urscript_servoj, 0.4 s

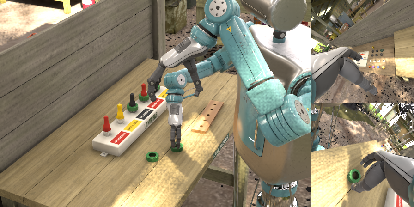R joints -12 52 -3 126 71 -65 -43, 305 -256 47, 0 0 -100, 38 93 0, 69, tips 15 5 124, 24 89 125, 6 89 125. L joints 115 45 -54 100 81 -114 49, 458 250 530, 0 0 -100, -100 0 0, 96, tips 15 12 123, 21 -106 124, 4 -106 125. Torso joints 332. Base. Camera 764 1272 1087, -21 -85 -48, -97 25 -2
servoj([-0.2112, 0.9099, -0.0554, 2.2041, 1.2435, -1.1348, -0.7471]) # right
rq_move(73) # right
set_thumb([0.015, 0.005, 0.124]) # right
set_index([0.024, 0.089, 0.125]) # right
set_middle([0.006, 0.089, 0.125]) # right
servoj([2.0068, 0.7920, -0.9394, 1.7465, 1.4078, -1.9956, 0.8511]) # left
rq_move(0) # left
set_thumb([0.015, 0.012, 0.123]) # left
set_index([0.021, -0.106, 0.124]) # left
set_middle([0.004, -0.106, 0.125]) # left
set_torso([0.332])
set_base([0.000, 0.000, 0.0000])

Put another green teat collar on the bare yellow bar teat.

servoj([-0.2073, 0.8939, -0.0777, 2.1744, 1.2290, -1.1194, -0.7695]) # right
rq_move(127) # right
set_thumb([0.015, 0.018, 0.124]) # right
set_index([0.024, 0.077, 0.125]) # right
set_middle([0.006, 0.078, 0.125]) # right
